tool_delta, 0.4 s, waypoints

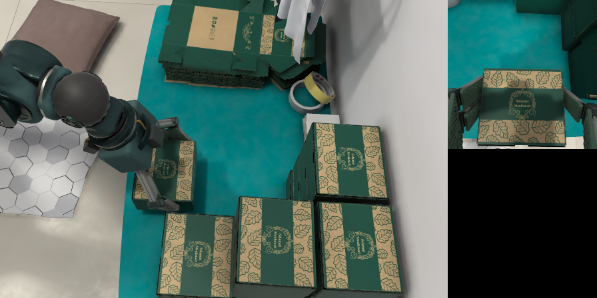R -75 853 376, 41 91 0, -3 1 -100, 138. Camera 930, 3 89 45, 100 -3 0

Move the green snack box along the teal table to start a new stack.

R487516516499499500495
